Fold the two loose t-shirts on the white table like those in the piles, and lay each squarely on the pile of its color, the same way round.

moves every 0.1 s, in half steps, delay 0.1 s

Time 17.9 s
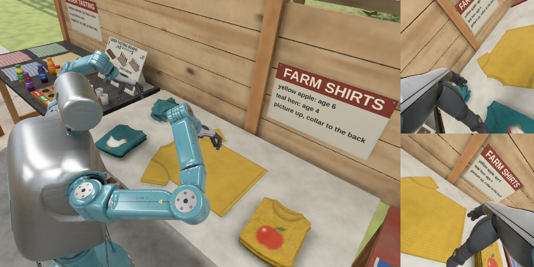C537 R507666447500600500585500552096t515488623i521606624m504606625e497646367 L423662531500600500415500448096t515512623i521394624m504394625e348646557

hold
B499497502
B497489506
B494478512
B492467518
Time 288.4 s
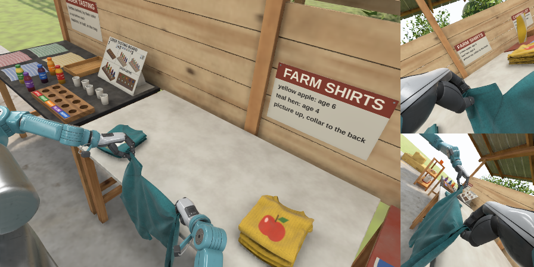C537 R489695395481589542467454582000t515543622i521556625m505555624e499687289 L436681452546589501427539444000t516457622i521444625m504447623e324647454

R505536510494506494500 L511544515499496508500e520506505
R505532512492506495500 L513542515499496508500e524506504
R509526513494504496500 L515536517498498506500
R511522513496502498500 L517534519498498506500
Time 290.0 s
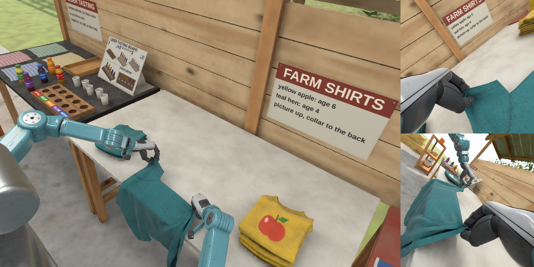C537 R504712412490595529471469591000t515543622i521556625m505555624e498690309 L456707474527596500424521438000t516457622i521444625m504447623e352651455

R526510528 L526518530
R526508528 L528514530
R526506528 L526512530
R526506528 L526510528
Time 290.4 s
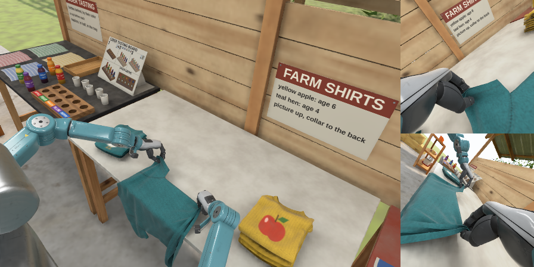C537 R509714417491595529471469591000t515543622i521556625m505555624e497689317 L461711481527596500424521438000t516457622i521444625m504447623e359654454

R524506524 L524510526
R521506521 L522508523
R517504517 L517508519
R511502513 L513506513
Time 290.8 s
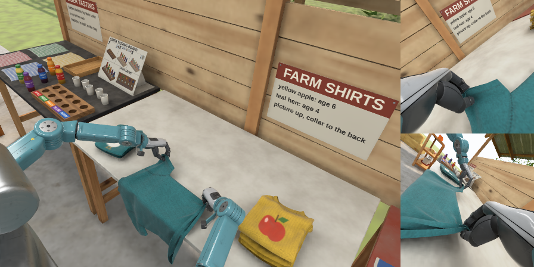C537 R514715422490595529471469591000t515543622i521556625m505555624e495687325 L466713486527596500424521438000t516457622i521444625m504447623e365657452

R507502508 L507502508
hold
hold
hold
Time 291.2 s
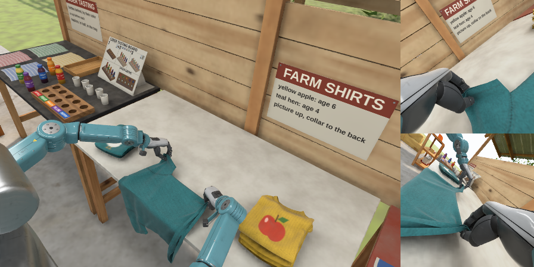C537 R515716424491595529471469591000t515543622i521556625m505555624e494686328 L467714487527596500424521438000t516457622i521444625m504447623e368659451

hold
hold
R502500500 L500500502
hold
hold
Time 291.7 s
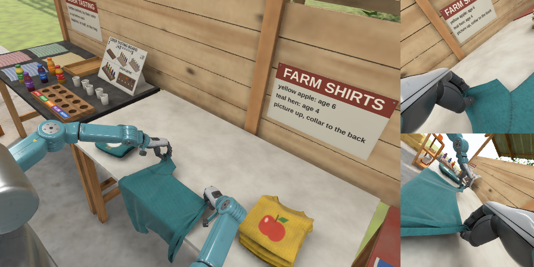C537 R515716424491595529471469591000t515543622i521556625m505555624e494686328 L467713487527596500425521438000t516457622i521444625m504447623e368659451

hold
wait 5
Re506490498
Re511476491
Re515468489
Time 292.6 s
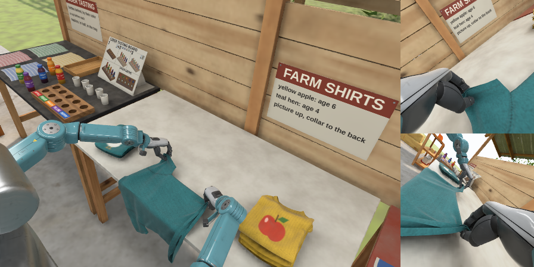C537 R515716424491595529471469591000t515543622i521556625m505555624e495685328 L467714487527596500425521438000t516457622i521444625m504447623e368659451

Re515466491
Re514466493
Re512464495
Re510464497
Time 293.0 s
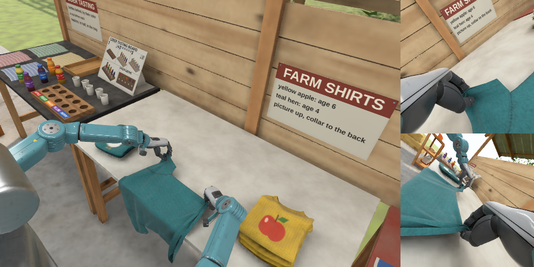C537 R515716424491595529471469591000t515543622i521556625m505555624e498678326 L467714487527596500425521438000t516457622i521444625m504447623e368659451

Re508464499
Re506466502
Re504466504
Re502468506
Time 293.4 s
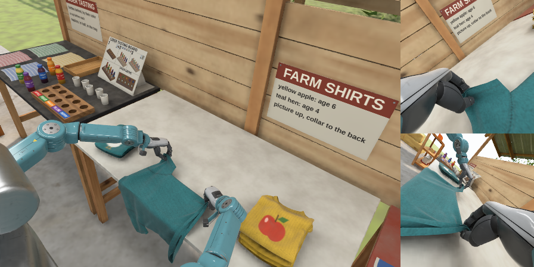C537 R515716424491595529471469591000t515543622i521556625m505555624e499671325 L467714487527596500425521438000t516457622i521444625m504447623e368659451

Re500468506
Re501468510
Re499470508
hold
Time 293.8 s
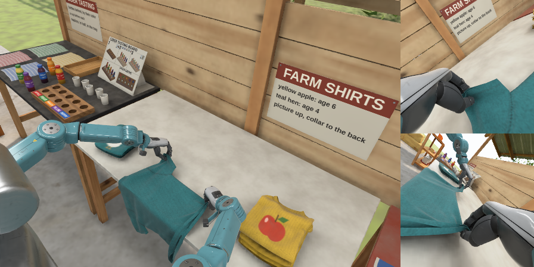C537 R515716424491595529471469591000t515543622i521556625m505555624e499664326 L467714487527596500425521438000t516457622i521444625m504447623e368659451

Re498490504
hold
hold
hold
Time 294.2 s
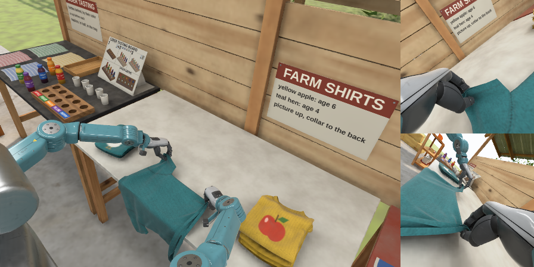C537 R515716424491595529471469591000t515543622i521556625m505555624e499661327 L467713487527596500425521438000t516457622i521444625m504447623e368658451

R500500500
hold
B501500500
B506500500
B515500500
B527500500
B538500500
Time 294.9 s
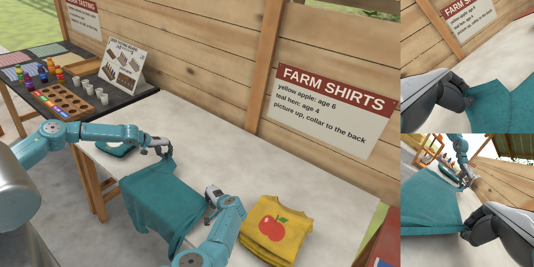C537 R517715426491595530471469591000t515543622i521556625m505555624e501661329 L469713489527596500425521438000t516457622i521444625m504447623e370659453

B547500500
B554500500
B560500500
B564500500
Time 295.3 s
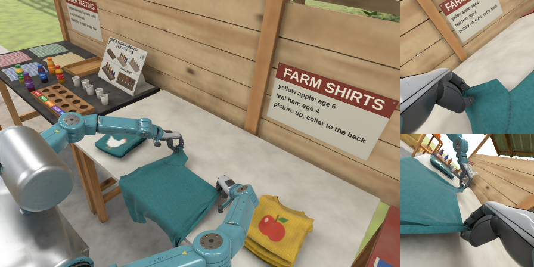C537 R530716440491595529471469591000t515543622i521556625m505555624e514661344 L482713504527596500425521438000t516457622i521444625m504447623e383659468

B565500500
B564500500
B561500500
B555500500
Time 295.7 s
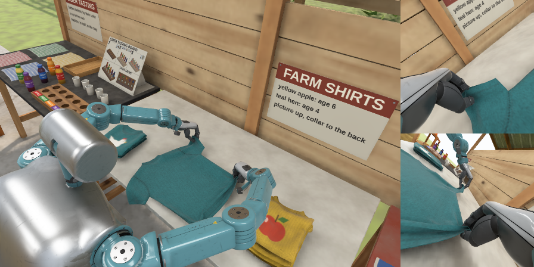C537 R549716462491595529471469591000t515543622i521556625m505555624e533661365 L501714525527596500425521438000t516457622i521444625m504447623e402659489

B548500500
B540500500
B530500500
B518500500
